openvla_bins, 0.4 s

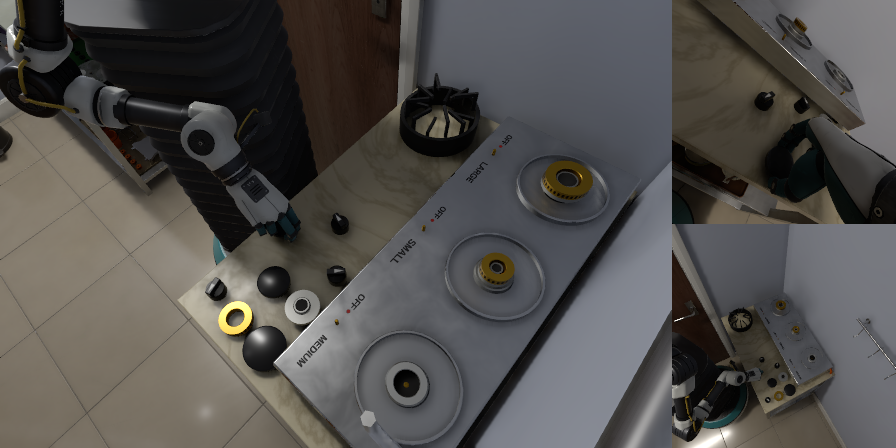R -111 1 803, 10 54 84, 73 53 -43, 44, tips 15 17 124, 24 76 126, 6 75 125, -10 40 60, -21 40 55. Base. Camera 683, -9 -53 -84

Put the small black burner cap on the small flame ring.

141 124 108 129 132 133 78 128 128 128 128 128 128 128 128 128 128 128 127 128 129 126 128 128 128
